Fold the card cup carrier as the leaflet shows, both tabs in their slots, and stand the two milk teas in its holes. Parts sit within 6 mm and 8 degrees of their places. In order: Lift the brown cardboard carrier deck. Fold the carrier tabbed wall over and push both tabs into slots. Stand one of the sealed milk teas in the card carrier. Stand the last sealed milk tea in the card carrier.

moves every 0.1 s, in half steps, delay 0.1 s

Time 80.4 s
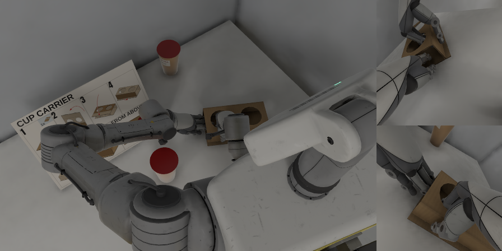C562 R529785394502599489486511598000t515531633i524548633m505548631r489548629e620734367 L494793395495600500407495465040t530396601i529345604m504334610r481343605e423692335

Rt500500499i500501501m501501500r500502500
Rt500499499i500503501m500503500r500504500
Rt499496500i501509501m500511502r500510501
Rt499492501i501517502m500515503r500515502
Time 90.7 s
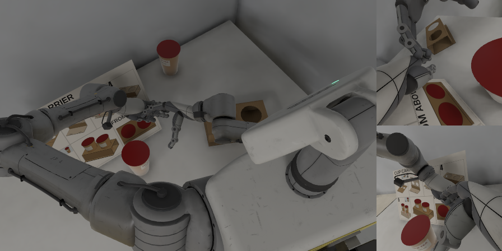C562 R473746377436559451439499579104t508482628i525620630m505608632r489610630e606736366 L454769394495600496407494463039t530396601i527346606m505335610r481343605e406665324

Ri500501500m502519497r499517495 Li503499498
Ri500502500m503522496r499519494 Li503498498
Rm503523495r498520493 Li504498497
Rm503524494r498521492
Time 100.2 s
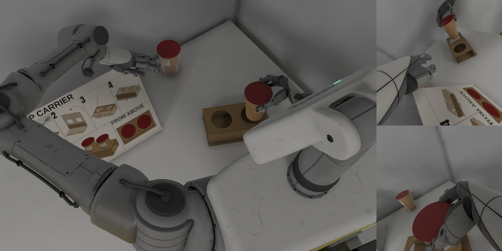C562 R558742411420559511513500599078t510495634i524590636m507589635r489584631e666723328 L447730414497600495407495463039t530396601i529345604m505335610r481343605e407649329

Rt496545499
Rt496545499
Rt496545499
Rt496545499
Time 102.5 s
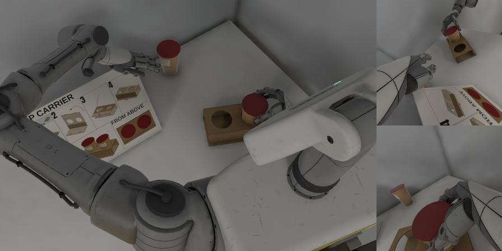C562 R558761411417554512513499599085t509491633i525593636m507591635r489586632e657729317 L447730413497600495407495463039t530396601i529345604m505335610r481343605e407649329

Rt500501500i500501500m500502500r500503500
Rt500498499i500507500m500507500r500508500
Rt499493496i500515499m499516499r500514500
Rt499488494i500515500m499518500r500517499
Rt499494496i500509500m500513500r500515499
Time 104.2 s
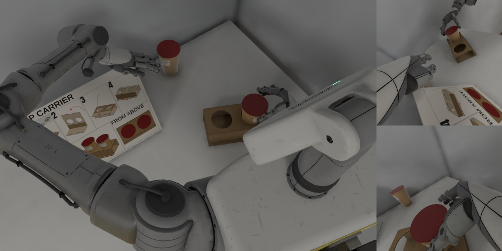C562 R563757411417554512514499599104t509489633i525610636m506612635r488613631e662726316 L447730414497600495407495463039t530396601i529345604m505335610r481343605e407649329

R579430487
R574430488
R548452491e547442499
R516480495
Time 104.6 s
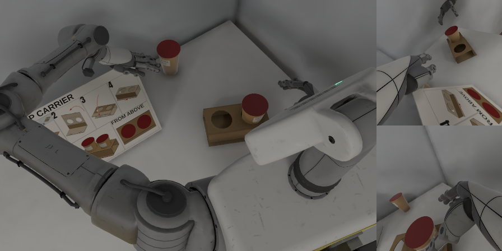C562 R579743408417554512513499599104t509490633i525610636m506612635r488613631e678710314 L448729414497600495407495463039t530396601i529345604m505335610r481343605e407649329

R500496500
hold
hold
hold
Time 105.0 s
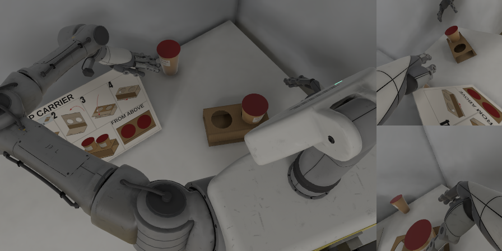C562 R581741408417554512513499599104t509490633i525610636m506612635r488613631e680707314 L447730414497600495407495463039t530396601i529345604m505335610r481343605e407649329

Lt499502503i500500501
Lt494525522i499503503m500502502r500501501
Lt486568535i497508505m501509504r502501500
R501498498 Lt480608524m501516503r505506502
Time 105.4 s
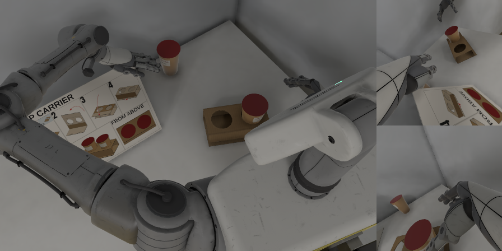C562 R581741408417554512513499599104t509490633i525610636m506612635r488613631e680707314 L448729413497600495407495463044t529401607i529346605m505335610r481343605e407649329

Lt481618493i497508503m502515499r507512503
Li499505502m501512497r505508501
Lt495541480i499504502m501507498
Lr501502499
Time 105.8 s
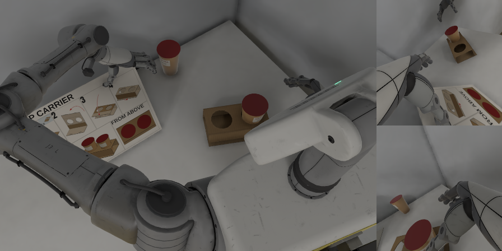C562 R581741408417554512513499599104t509490633i525610636m506612635r488613631e680707314 L447730414497600495407495463104t507526623i525356611m506354613r488355609e407649329

Lm500501500
L503500497501500504500t501495503i500503503m500503503r500507505
L511504493502502518500t500493508i500507507m500506507r500509508e506476513
L520506496505504529500t501488510i500509509m500509509r500511510
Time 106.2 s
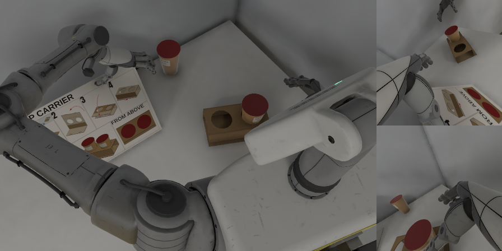C562 R581741408417554512513499599104t509490633i525610636m506612635r488613631e680707314 L448730414496600495407494463104t506537616i525358612m507358613r489357609e407649330

L531502502510502533500t501487508i500511510m500511510r500511510
L539496509515498531500t502487505i500511509m500511509r500511509
L543488515519496525500i500511508m500511508r500511508
L545482518521494520500t501496502i500507505m500508506r500505504
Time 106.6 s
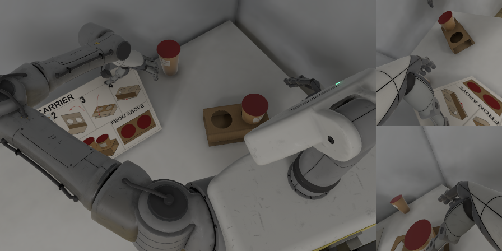C562 R581741408417554512513499599104t509490633i525610636m506612635r488613631e680707314 L452731415474597501410476463104t507523627i525371624m507370625r489371621e409641333

L546478520523492514500i500506504m500505504r500505503
L550476521525490508500i500505503m500504503r500503502
L555470525528490503500t499508497i500504502m500503501
L559466527530488498500t499492503i500510504m500507502
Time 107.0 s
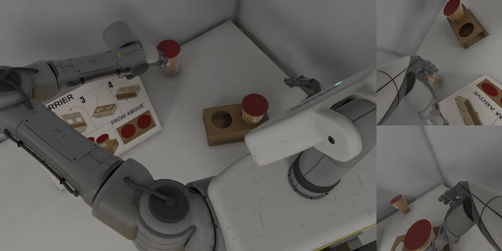C562 R581741408417554512513499599104t509490633i525610636m506612635r488613631e680707314 L462726420463592513416473453104t508518629i525379630m507379631r489379627e412640337

L561462525530484491500t500502498i500501500m500501500
L567456527532482486500t500498499i500498499
L570450530536478481500t500505497
L574444532539474473500t500499500
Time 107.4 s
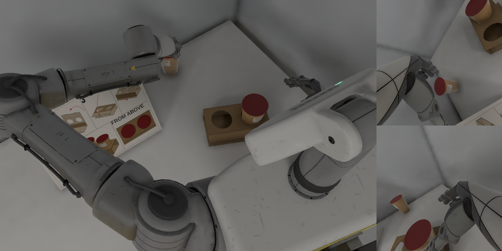C562 R581741408417554512513499599104t509490633i525610636m506612635r488613631e680707314 L475718427465589529421488440104t508518628i525383632m507382632r489380627e412648338

L575440534540470465500t500492502i500504501m500502500
L570436535538468456500t500478505i500512503m500507501e528602510
L562438534537466449500t500500501i500499500m500499500e536610506
L548442533533466446500t499495501i500501500m500501500e546618503
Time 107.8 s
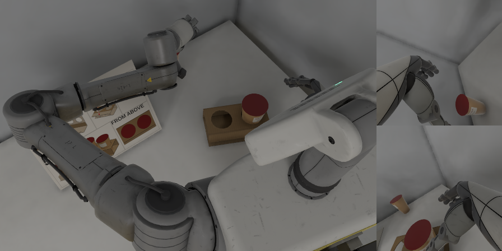C562 R581741408417554512513499599104t509490633i525610636m506612635r488613631e680707314 L492706435479586546437524426104t509511630i525386632m507384632r489380627e416666340

L533450533530464443500t499508499i500495500m500498501r500503502e552622497
L518458534527464441500t499506498i500497499m500498500r500500501e561618496
L505470534525464441500i500496499r500499500e571616491
L493482533521462440500r500499499e577612486
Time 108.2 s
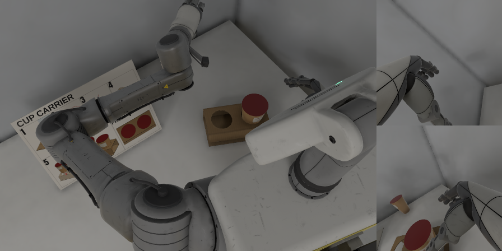C562 R581741408417554512513499599104t509490633i525610636m506612635r488613631e680707314 L501694443500580560475558423104t509513631i525383633m507383633r489382629e426689340

L480496533517462438500e584606484
L470512532515460439500e589598480
L462526531513460439500e594590478
L454544529510458440500e597582476
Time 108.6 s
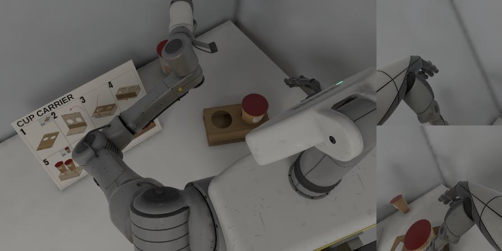C562 R581741408417554512513499599104t509490633i525610636m506612635r488613631e680707314 L499692451515568571523568430104t508517629i525381631m507381632r489381628e442710337

L447566524508456441500e593572475
L443586518503454442500e564546480
L441602511500454445500e531524485
L444612502499456449500e513512487
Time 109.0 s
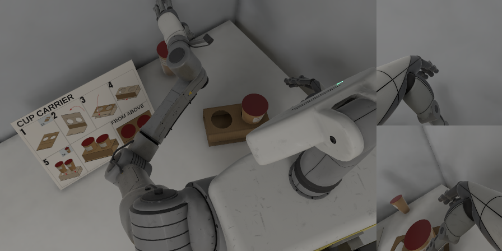C562 R581741408417554512513499599104t509490633i525610636m506612635r488613631e680707314 L490703457520557580569550448104t508517629i525381631m507381632r489381628e459724332

L449618493497458453500e508508490
L458620486493462458500e519514488
L465620477492464463500e537526483
L475610474492468468500e547528480
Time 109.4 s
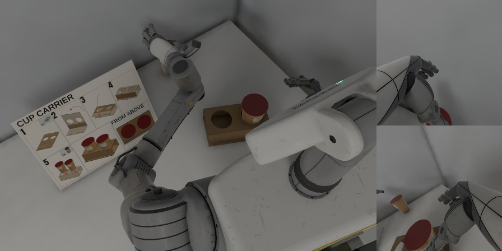C562 R581741408417554512513499599104t509490633i525610636m506612635r488613631e680707314 L480724457515552584592524469104t508517629i525381631m507381632r489381628e462727329

L483592475494474475500e541522485
L490564480495482484500e529512491
L494530487496492492500
hold
